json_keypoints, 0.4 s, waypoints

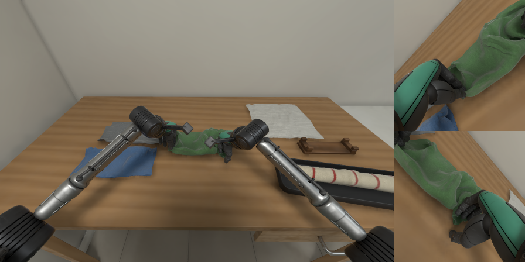R 521 -102 879, 0 -1 -100, 98 20 0, 34, tips 15 22 125, 21 71 125, 4 71 126, -13 71 122, -28 73 109. L 548 94 902, 1 0 -100, -99 17 -1, 0, tips 13 -42 125, 19 -53 126, 4 -49 126, -13 -47 122, -28 -49 109. Base. Head 0 35. Camera 129 0 1336, 76 0 -65, 0 -100 0
{"right": {"points": [521.0, -101.4, 998.8, 495.2, -107.5, 878.7, 547.6, -96.6, 878.8], "thumb": [14.8, 22.2, 124.5], "index": [20.5, 70.6, 125.5], "middle": [3.7, 70.9, 125.5], "ring": [-12.5, 71.3, 121.5], "little": [-27.5, 73.5, 109.0]}, "left": {"points": [546.5, 94.9, 1021.9, 537.8, 96.1, 901.8, 557.5, 92.7, 902.0], "thumb": [13.1, -42.4, 125.4], "index": [18.6, -52.5, 126.1], "middle": [3.9, -48.7, 126.3], "ring": [-12.7, -47.2, 121.8], "little": [-27.5, -48.6, 109.4]}, "base": [0.0, 0.0, 0.000], "head": [0.000, 0.618]}

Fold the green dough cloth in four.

{"right": {"points": [521.6, -101.5, 995.3, 495.3, -107.7, 875.3, 548.2, -96.7, 875.3], "thumb": [14.1, 22.6, 124.5], "index": [21.4, 71.4, 125.5], "middle": [3.7, 70.4, 125.6], "ring": [-12.5, 71.1, 121.7], "little": [-27.4, 73.8, 108.8]}, "left": {"points": [546.2, 94.9, 1021.6, 537.4, 96.1, 901.5, 557.3, 92.7, 901.7], "thumb": [17.7, -70.6, 113.8], "index": [19.0, -35.1, 119.1], "middle": [4.5, -41.1, 122.4], "ring": [-12.7, -47.1, 121.8], "little": [-27.4, -48.6, 109.4]}, "base": [-0.3, 0.0, 0.000], "head": [0.002, 0.618]}
